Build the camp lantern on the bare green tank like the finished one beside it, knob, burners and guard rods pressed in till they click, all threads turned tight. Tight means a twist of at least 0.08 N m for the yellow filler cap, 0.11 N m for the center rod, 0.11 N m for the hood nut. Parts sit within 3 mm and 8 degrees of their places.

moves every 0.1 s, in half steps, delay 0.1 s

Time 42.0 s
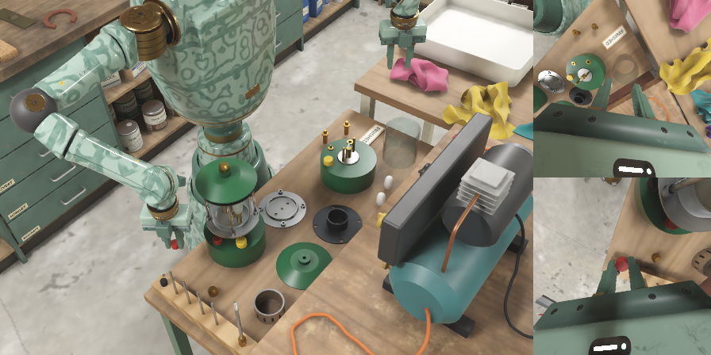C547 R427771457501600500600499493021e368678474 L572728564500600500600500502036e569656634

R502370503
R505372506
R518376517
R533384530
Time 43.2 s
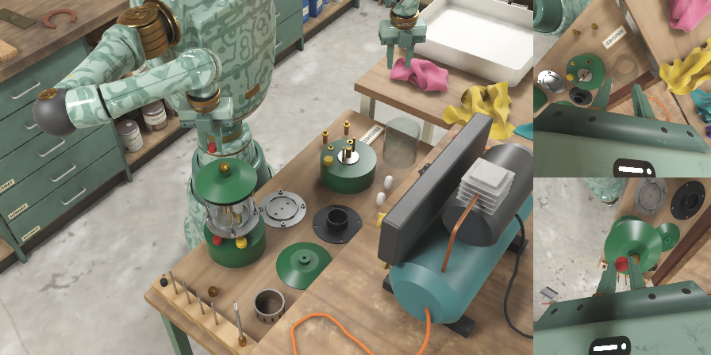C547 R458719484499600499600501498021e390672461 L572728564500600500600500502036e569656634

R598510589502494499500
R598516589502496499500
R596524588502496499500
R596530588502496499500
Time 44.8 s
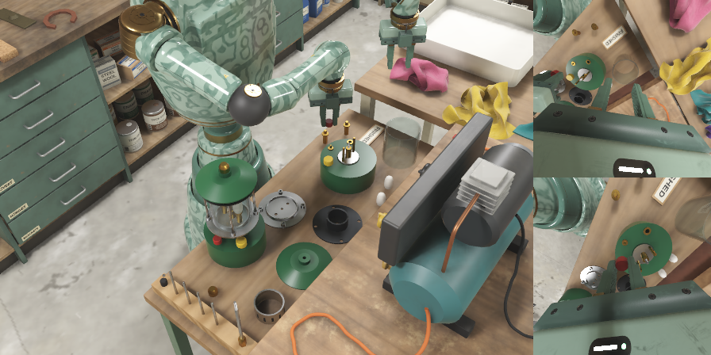C547 R526762545499600500599501510021e478698492 L572728564500600500600500502036e569656634

R501566504e492542519
R500544503e495526514
R500522503e498514507
R498508501
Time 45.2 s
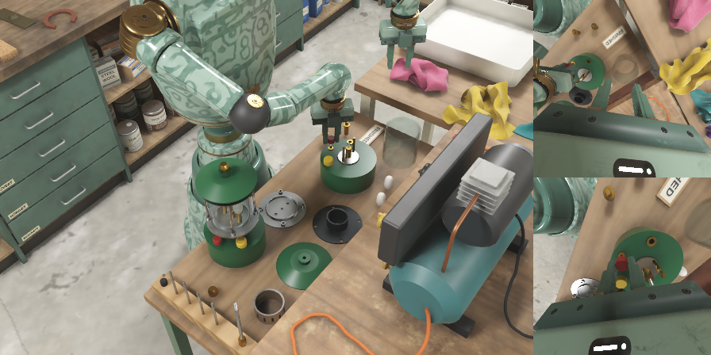C547 R527777546500600500599500510021e477707497 L572728564500600500600500502036e569656634

hold
hold
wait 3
R500500500
R499502498
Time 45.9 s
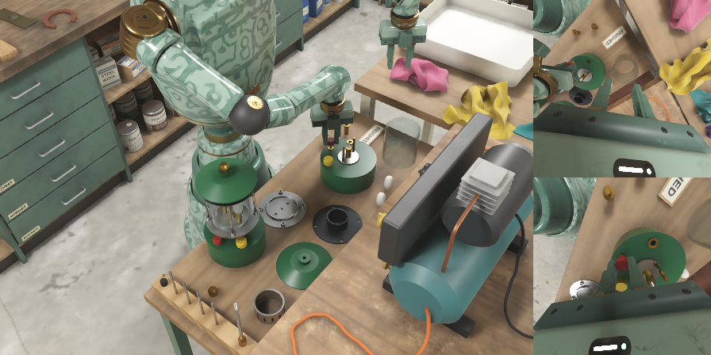C547 R527778546500600500599500510021e476708497 L572728564500600500600500502036e569656634

R499504498
R499508498
R500510500
R498512501
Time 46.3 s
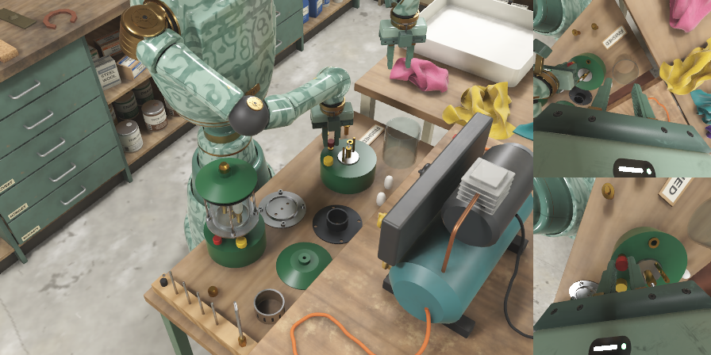C547 R527780546500600501599500510021e476709497 L572728564500600500600500502036e569656634

R498510501
R500510500
R500512500
R499512498
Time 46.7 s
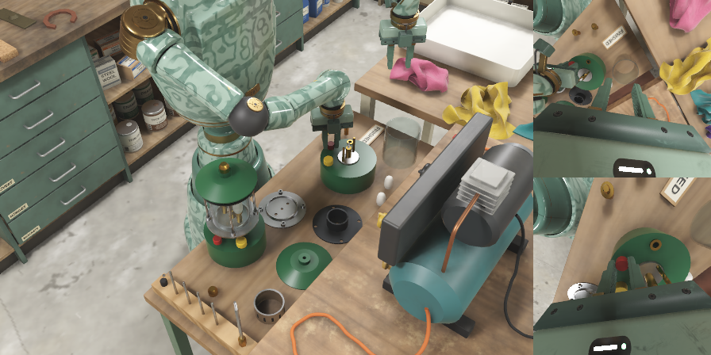C547 R527782546500600501599500510021e476710498 L572728564500600500600500502036e569656634

R499514498
R499520498
R499524498498500501500
R497526500
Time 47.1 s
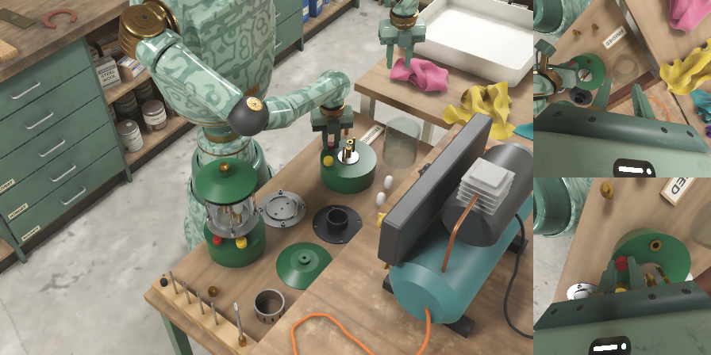C547 R527782546500600501599500510021e476710498 L572728564500600500600500502036e569656634

hold
hold
R499512498 L514500515
R499502498 L526500531
R499500498 L534498545
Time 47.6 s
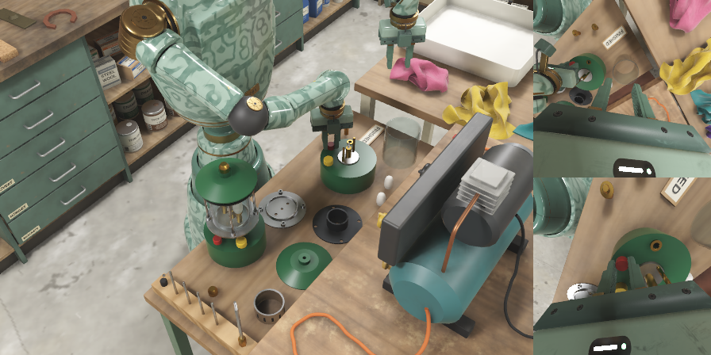C547 R527782546500600500599500510021e476710498 L574728566500600500600500502036e569657637

R499498498500500500510 L535498549
L529498541
R499494498 L521500527
R500476500 L511500514
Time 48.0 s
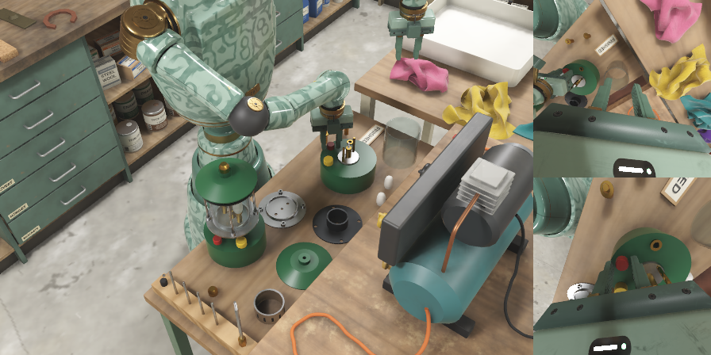C547 R527782546500600500599500510031e476710498 L580728574500600500600500502036e568658644

R497450500
R490416493
R480392480500502500500e496444455
R463388465500514500500e479446443
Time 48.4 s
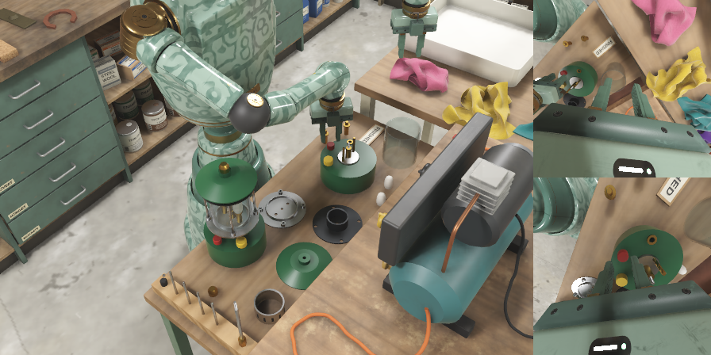C547 R526769544501600500599499510031e476701491 L581728576500600500600500502036e568659646

R448398451501530502503
R433412438500544503500
R423426428500552503500
R416432423500552503500
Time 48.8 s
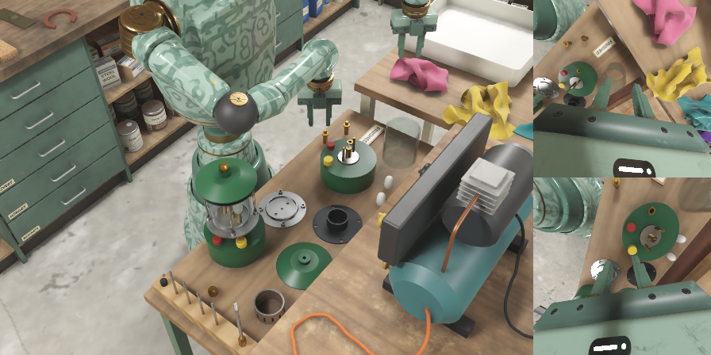C547 R517751535501600500600499491034e470693480 L581728576500600500600500502036e568659646

R414436420500550503500e411476432
R414440420498550501500e400482438
R413442418498550501500
R410446418500550503500
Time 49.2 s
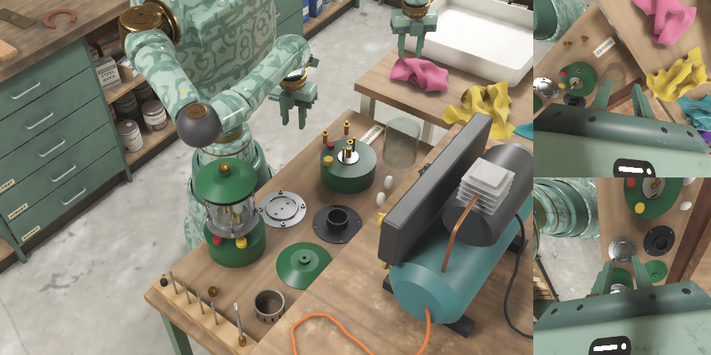C547 R500737519501600500590499456034e451688466 L581728576500600500600500502036e568659646

R409450416500550503503
R409456416500552503500
R408460414500554503500
R406466413500554503500
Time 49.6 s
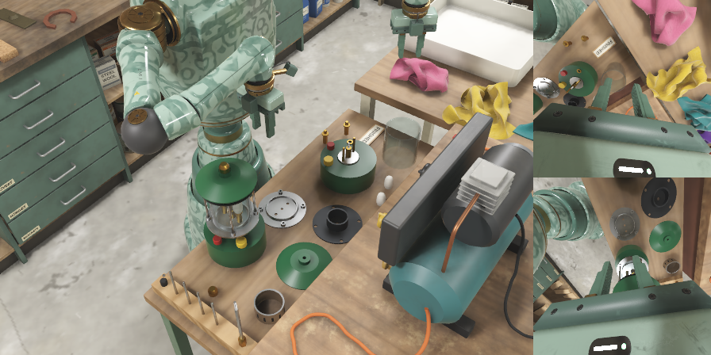C547 R481726502501600500568500427037e425682457 L581728576500600500600500502036e568659646

R405470411498554501500
R405476411498554501500
R405482411500554500503
R404488410501554502500
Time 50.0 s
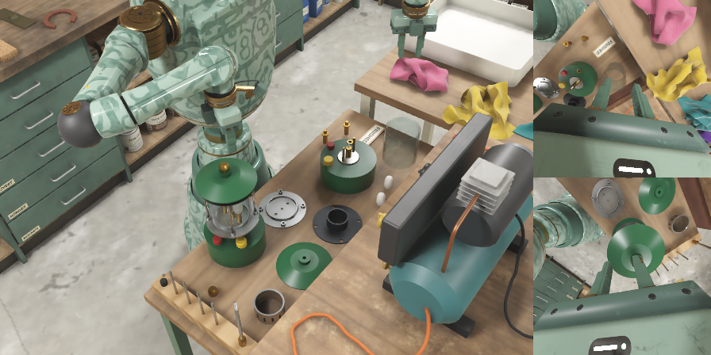C547 R462720483501600500535500406037e394677460 L581728576500600500600500502036e568659646

R403492408500556503500
R403496408498556501500
R404502410498556501500 L500500500
R405514411498560501500
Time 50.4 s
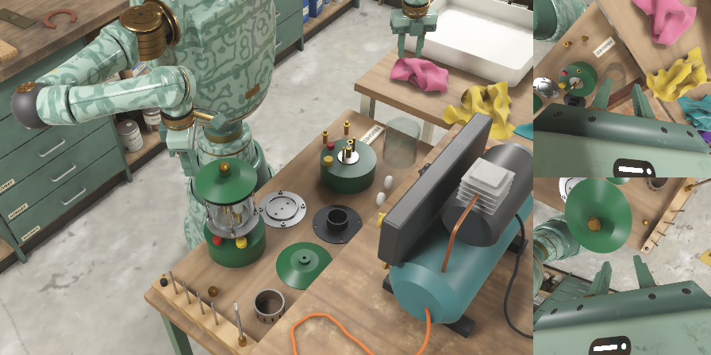C547 R442718465501600501497501400040e370673472 L581728576500600500600500502036e568659646

R409530413498562501503
R420560425500550503500e469496531
R437588440498532501500e482506519
R461612462498516501500
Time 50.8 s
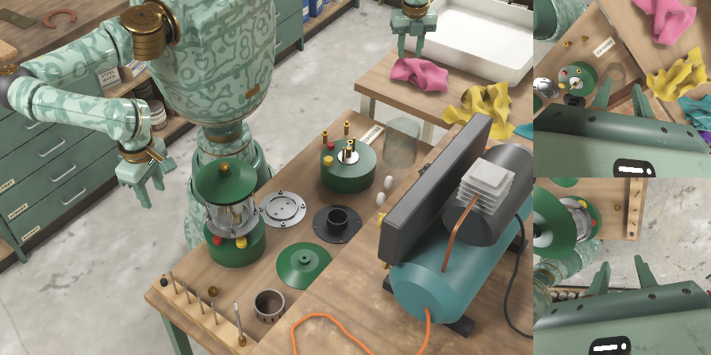C547 R424725448500600501458501409043e360670481 L581728576500600500600500502036e568659646

R478624481
R492632493
R496632498
R497632500
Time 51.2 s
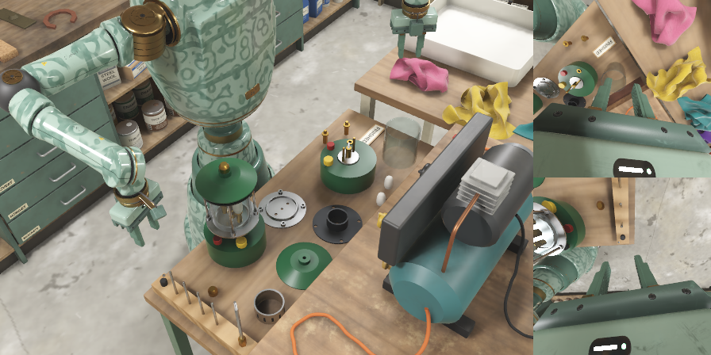C547 R419750442500600501451501413043e361672480 L581728576500600500600500502036e568659646

R497628500
R498614501
R498594501497500500500
R500568500
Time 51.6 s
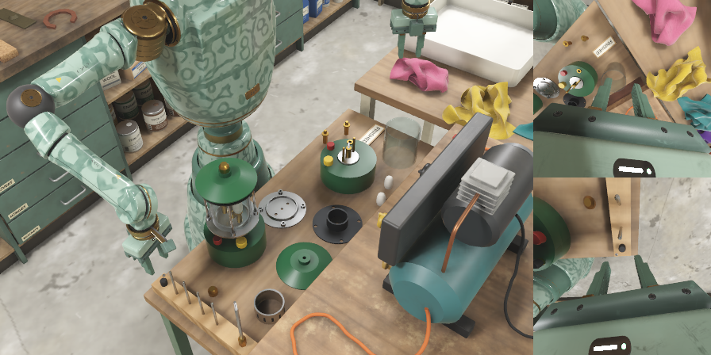C547 R418776442500600501452501413043e369678473 L581728576500600500600500502036e568659646

R500544500
R498522501
hold
hold
